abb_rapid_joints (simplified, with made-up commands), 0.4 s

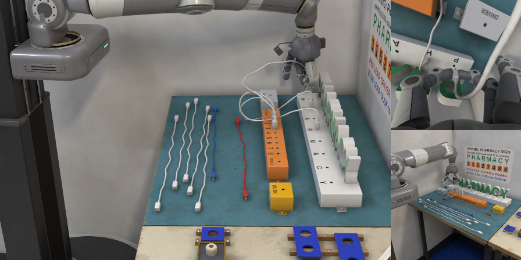R joints -2 84 65 50 136 -84 138, 744 329 891, 4 8 -100, -39 92 6, 6, tips 0 -17 158, 30 95 176, 0 13 160, -30 94 176. Torso joints 843. Base. Camera 768 -1593 1660, -18 88 -44, 98 18 -3
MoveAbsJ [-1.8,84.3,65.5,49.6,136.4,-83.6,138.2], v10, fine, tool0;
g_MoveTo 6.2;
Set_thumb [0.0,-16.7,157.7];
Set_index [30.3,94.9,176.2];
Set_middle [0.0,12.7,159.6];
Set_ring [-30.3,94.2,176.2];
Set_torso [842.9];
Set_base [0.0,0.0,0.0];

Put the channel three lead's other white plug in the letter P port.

MoveAbsJ [-5.6,87.0,65.0,41.9,136.5,-84.0,136.7], v80, fine, tool0;
g_MoveTo 0.0;
Set_thumb [0.0,0.0,147.6];
Set_index [30.3,94.8,176.3];
Set_middle [0.0,-13.2,142.6];
Set_ring [-30.3,95.0,176.3];
